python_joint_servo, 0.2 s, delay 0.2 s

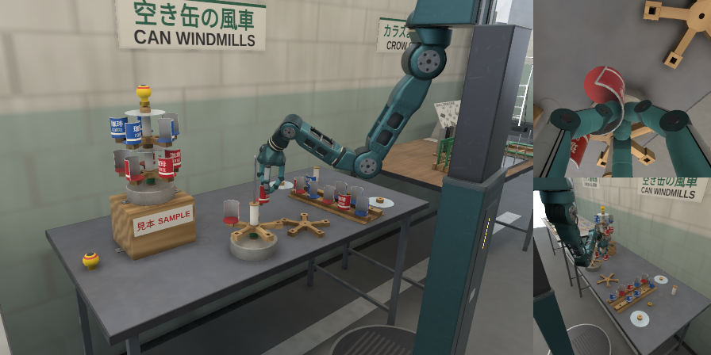R joints -38 17 104 -23 -85 -144, 456 244 173, 4 7 -100, -100 4 -3, 0, tips 0 -10 152, 6 4 152, -7 4 152. Torso joints 716. Base. Camera -387 1195 643, 63 -71 -32, -74 -67 2
arm.servo_j([-0.659, 0.295, 1.820, -0.399, -1.486, -2.511])
arm.gripper.move(0.000)
arm.move_thumb(0.000, -0.010, 0.152)
arm.move_index(0.006, 0.004, 0.152)
arm.move_middle(-0.007, 0.004, 0.152)
torso.move(0.716)
base.move(0.000, 0.000, 0.000)

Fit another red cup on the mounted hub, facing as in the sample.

arm.servo_j([-0.732, 0.343, 1.778, -0.246, -1.459, -2.814])
arm.move_thumb(0.000, 0.001, 0.147)
arm.move_index(-0.001, -0.003, 0.147)
arm.move_middle(0.006, -0.005, 0.143)
